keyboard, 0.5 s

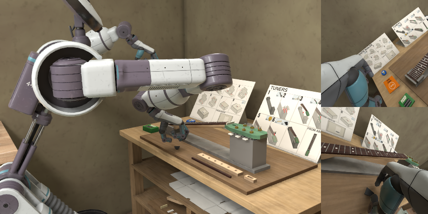R 51 515 1473, 10 99 -1, 99 -10 -8, 15, tips 24 33 133, 26 83 135, 9 54 93. L -82 213 1878, 0 100 0, -94 0 -35, 41, tips 21 -16 147, 22 -101 148, 9 -54 93. Base. Camera 566, -1 23 97, 100 4 0

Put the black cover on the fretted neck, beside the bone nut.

R> d7 f28 w3 e1 x1 L> x1
